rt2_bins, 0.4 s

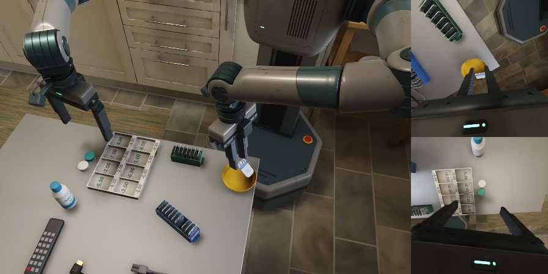R 647 -371 116, 0 0 -100, 0 -100 0, 128. L 535 24 57, 6 20 -98, -96 27 0, 29. Camera 983 144 797, -52 -25 -81, -43 90 -1

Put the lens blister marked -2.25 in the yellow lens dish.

0 128 128 128 128 128 128 0 130 127 123 128 128 128 207
